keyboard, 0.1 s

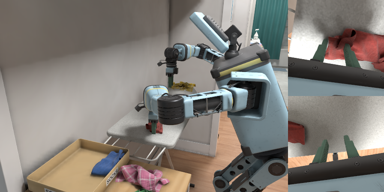R 175 434 1489, 0 100 -1, 31 1 95, 39. L 51 571 1115, 1 99 12, 15 -12 98, 41. Base. Camera 1466, 0 33 95, 100 1 0

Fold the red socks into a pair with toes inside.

L> r1 w1 x7
